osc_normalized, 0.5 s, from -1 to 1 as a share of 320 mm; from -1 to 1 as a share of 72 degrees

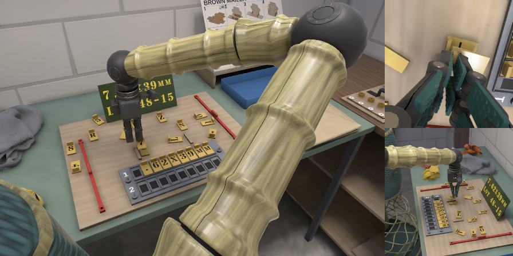R 621 11 76, 1 0 -100, -88 -48 -1, 5. Base. Camera -9 -295 632, 78 15 -61, 20 -98 2

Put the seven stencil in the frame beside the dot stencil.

[-0.293, -0.021, -0.018, -0.003, -0.002, 0.119, 1.00, 0.000, 0.000, 0.000]
